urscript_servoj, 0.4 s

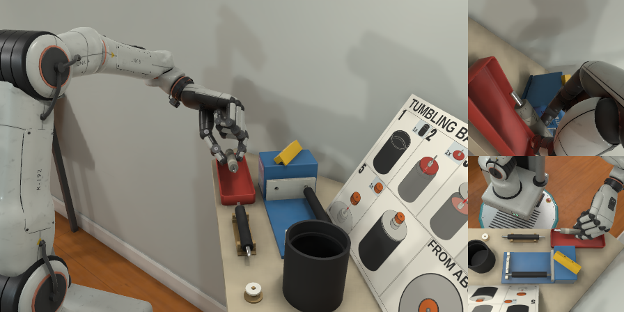R joints -90 14 94 -93 110 29, 275 461 79, 37 -53 -76, 90 40 16, 5, tips 22 48 176, 22 86 177, 10 64 89, -14 61 79, -31 60 73. Torso joints 241. Camera 535 -345 487, -27 86 -43, 96 29 -1
servoj([-1.5624, 0.2476, 1.6450, -1.6177, 1.9190, 0.5108])
rq_move(245)
set_thumb([0.022, 0.048, 0.176])
set_index([0.022, 0.086, 0.177])
set_middle([0.010, 0.064, 0.089])
set_ring([-0.014, 0.061, 0.079])
set_little([-0.031, 0.060, 0.073])
set_torso([0.241])

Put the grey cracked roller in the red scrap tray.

servoj([-1.5679, 0.2976, 1.5746, -1.6058, 1.9445, 0.4663])
rq_move(255)
set_thumb([0.023, 0.059, 0.172])
set_index([0.024, 0.075, 0.174])
set_middle([0.010, 0.063, 0.089])
set_ring([-0.014, 0.061, 0.080])
set_little([-0.030, 0.059, 0.073])
